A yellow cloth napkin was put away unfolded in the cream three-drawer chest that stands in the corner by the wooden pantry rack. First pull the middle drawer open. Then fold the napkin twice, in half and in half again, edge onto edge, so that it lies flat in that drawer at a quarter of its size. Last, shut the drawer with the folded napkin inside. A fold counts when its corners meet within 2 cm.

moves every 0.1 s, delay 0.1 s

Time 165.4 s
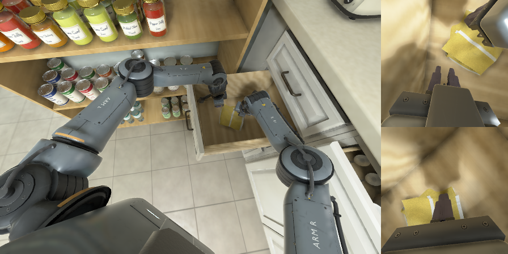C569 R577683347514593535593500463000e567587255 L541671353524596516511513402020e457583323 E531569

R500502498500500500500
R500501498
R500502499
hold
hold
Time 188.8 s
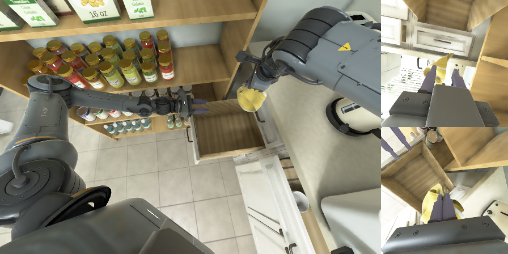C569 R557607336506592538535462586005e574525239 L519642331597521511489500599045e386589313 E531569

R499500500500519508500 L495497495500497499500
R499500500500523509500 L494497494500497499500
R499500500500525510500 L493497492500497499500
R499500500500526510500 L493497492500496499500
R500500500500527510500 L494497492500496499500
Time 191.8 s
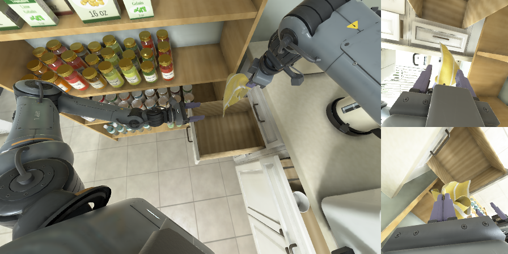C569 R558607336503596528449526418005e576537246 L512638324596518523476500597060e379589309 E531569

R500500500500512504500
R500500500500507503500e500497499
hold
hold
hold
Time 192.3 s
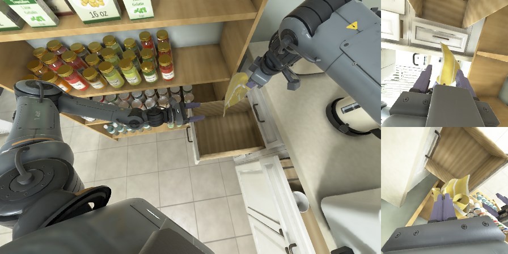C569 R558607336502596528441524423005e576536246 L512638324596518523476500597060e380589309 E531569

hold
hold
hold
hold
hold
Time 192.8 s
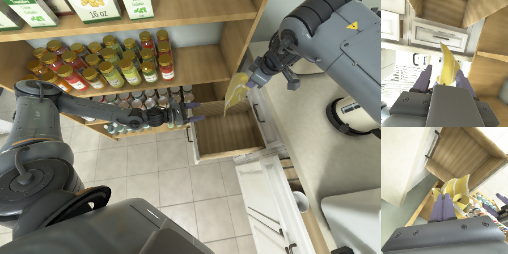C569 R558607336502596528441524423005e576536246 L512638324596518523476500597060e380589309 E531569

hold
hold
hold
hold
hold
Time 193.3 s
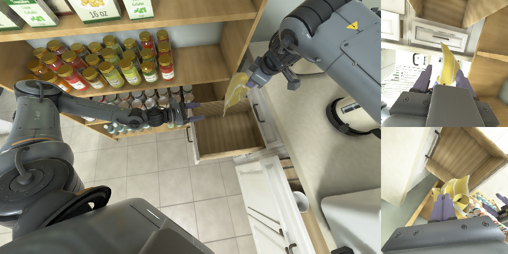C569 R558607336502596528441524423005e576536246 L512638324596518523476500597060e380589309 E531569

hold
L504502499500498500490
L509505499500496501500
L518509497499494503500
L524513497498492504500
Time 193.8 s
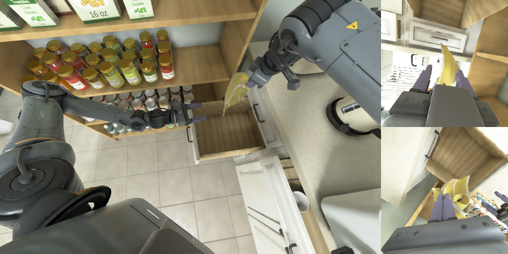C569 R558607336502596528441524423005e576536246 L516641323594520529471500596050e384593311 E531569

L529514497498491504500
L530516497498490504500
L530516497498490505500e540523509
L530515497498491505500e541521507
L527513500499493503500e536518504
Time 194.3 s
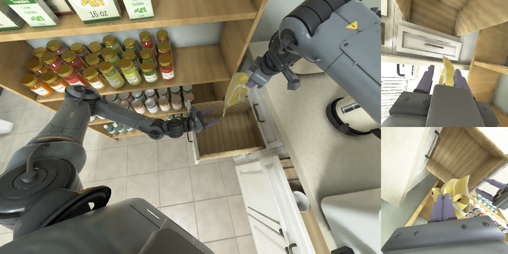C569 R558607336502596528441524423005e576536246 L534650321585529545453501588050e404605316 E531569

L523512502499495502500
L519509506500497502500
R500500500 L517507509
L515505510
L513505508
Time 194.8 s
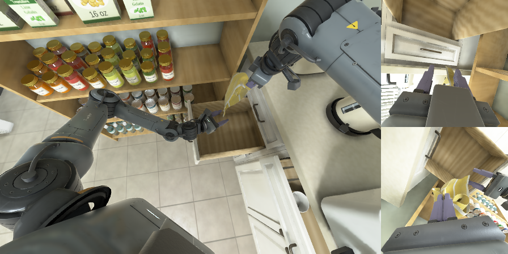C569 R558607336502596528441524423005e576536245 L544654325582531548450500587050e416610316 E531569

L510504506
L506502504
hold
L501500500
hold
hold
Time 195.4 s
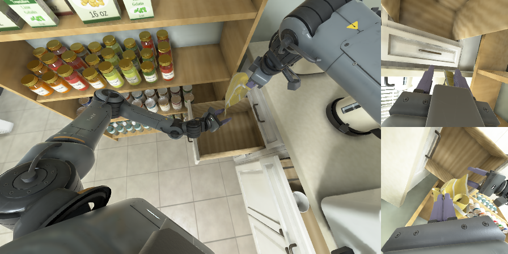C569 R558607336502596528441524423005e576536245 L547655326582531548450500587050e419611317 E531569

hold
R500500500500502500500 L499500501499499500506
R500500500500503500500 L499500502499499499500
R500500500500504501500 L499500503499499499500
R500500500500506502500 L498501504498499499500
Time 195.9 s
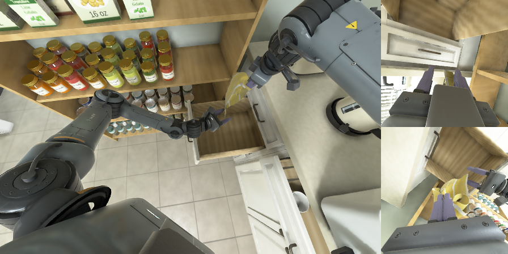C569 R558607336502596528438523425005e576536246 L547655327582531548449501586050e419611317 E531569

R500500500501508502500 L497500506497499498500
R500500500501509503500 L496500507496498498500
R500500500500510503500 L496501508496498498500
R500500500500511503500e498497500 L497501509496498497500
R499500500500511503500 L496500510496497497500
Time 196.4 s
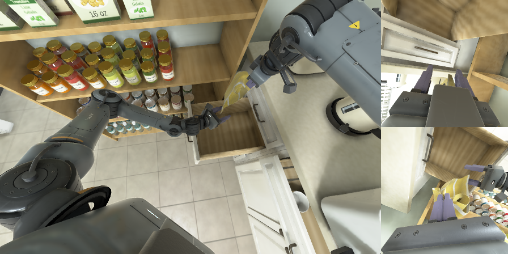C569 R558607336503596528423520439005e576537246 L545655332582531549446510583056e416611316 E531569

R500500500500510503500e499498499 L497500508495497497500
R500500500500510504500 L497500508495498497500
R500499500500511503500 L497500508496498498500
R500500500501511503500 L496500509496498498500
R500500500501510503500 L496500508496498498500
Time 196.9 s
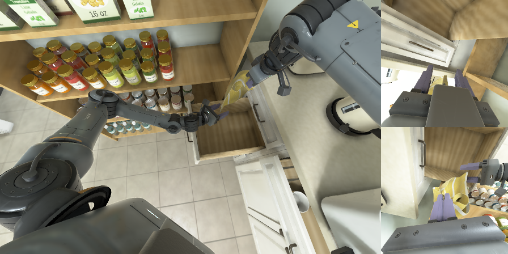C569 R558607336502596528412516455005e576537246 L543655336581531550443520580056e414610316 E531569

R501500500500508503500 L497500506497498498500
R500500500500506502500 L498500505498498498500
R500500500500504501500e498497500 L499500504
R500500500500503501500e498495499 L500500502499500499500
L500500501
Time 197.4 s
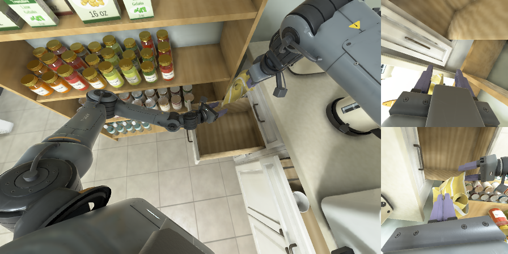C569 R558607336502596528407512465005e576537246 L542655339581531551442524578056e413610316 E531569

hold
hold
hold
L500500499500500500488
L499500498500500500476
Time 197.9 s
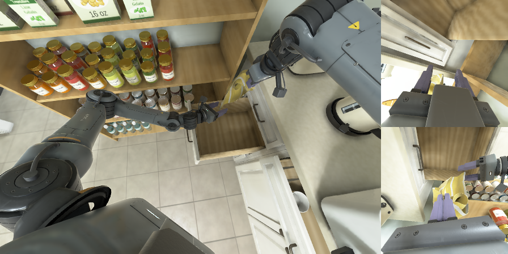C569 R558607336502596528407512465005e576537245 L542655338581530550442525578056e413610316 E531569

L499500497
L499501498500500501464
L499501498
L500500498500500500460
L500501499500500500468
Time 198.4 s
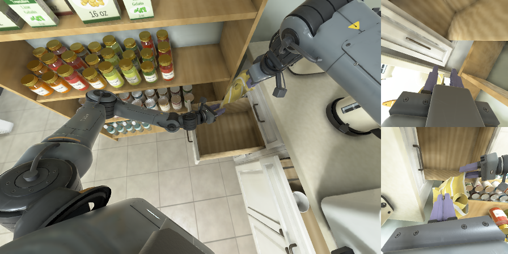C569 R558607336502596528407512465005e576537245 L541656337581531550442524578010e413610316 E531569

hold
L500500500
L500499500
hold
L500500500
hold
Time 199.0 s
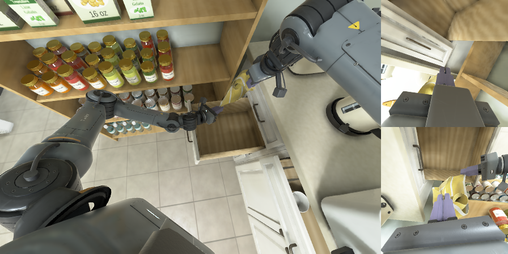C569 R558607336502596528407512465005e576537245 L541656337581531550442524578002e413610316 E531569

hold
hold
L500500500500500500528
hold
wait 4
L500500500500500500492
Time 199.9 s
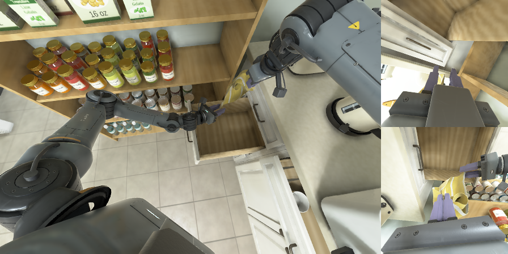C569 R558607336502596528407512465005e576537246 L541656337581531550442524578030e413610316 E531569

hold
L500500500500500500485
hold
L500500500500500500479
hold
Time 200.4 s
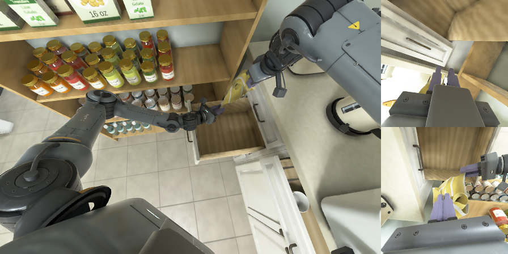C569 R558607336502596528407512465005e576537246 L541656337581531550442524578007e413610316 E531569

hold
hold
hold
hold
L500500500500500500503
L500500500500500500503
L500500500500500500492
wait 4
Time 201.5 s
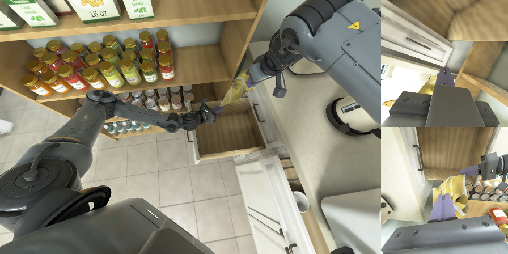C569 R558607336502596528407512465005e576537246 L541656337581531550442524578002e413610316 E531569

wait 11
L498498499
L495496498
L492495496
L490494495
L490494494
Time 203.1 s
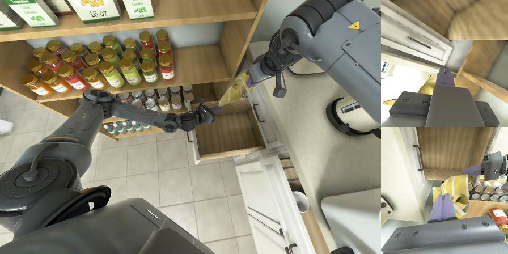C569 R558607336502596528407512465005e576537245 L538653335581531550442524578002e409609315 E531569

L490494495
L494496497
hold
hold
hold
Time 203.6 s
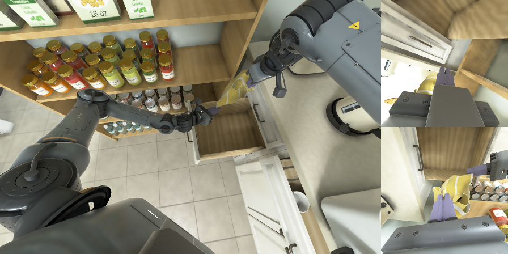C569 R558607336502596528407512465005e576537245 L536652334581531550442524578002e407608315 E531569

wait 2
R499501500500499499500 L499496501499500501500
R499503499500498499500 L497492502498499502500
R498505499500496499500 L495487503497499504500
R498507499501495498500 L495482503496499506500e493478508
R497509499501493497500 L493476506494499509500
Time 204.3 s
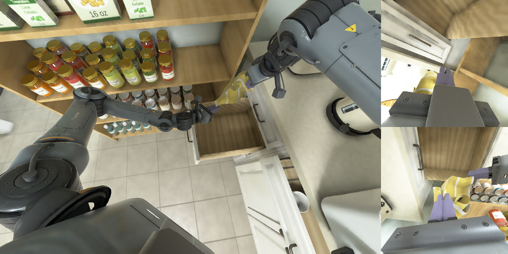C569 R558609336503596529409515460005e577537245 L534646335578538550440524576002e404602317 E531569

R497510498500492497500 L491472507493499510500
R497511497500491497500 L490472507493498510500
R497512497501491496500 L491473506493497509500
R497511498501490496500 L492474507492496508500
R496511498501489496500 L493476507491495508500
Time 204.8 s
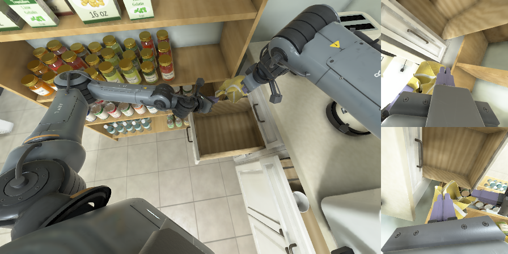C569 R556615335504595530418520447005e578539245 L529632338569554547433523571002e405589322 E531569

R495512498501489495500 L493478508490493507500
R496512497501488494500 L494478507489492506500
R495512497501488494500 L495479507490492506500
R496512498501488494540 L495480507490491506500
R496510498500489495540e497498501 L496483505490490505500e521473506
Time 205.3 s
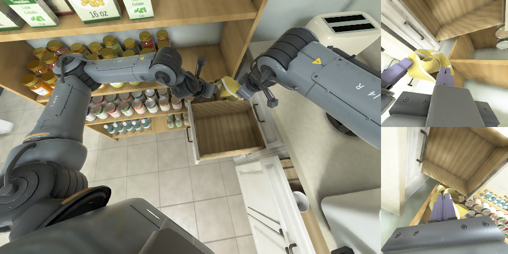C569 R554621333507594533434529431005e579540245 L526620343556570544422527557002e416578327 E531569

R496508498500491496540 L497485504491489504500e517470504
R498505499500493496540e498497500 L498488504492488502500e515472502
R499504499500494496540e499503499 L499492503493488501500e513476500
R498503497500494497537e500502498 L498495502493487500500e513479500
R499499499501494497500 L500492502493486499500e513476499
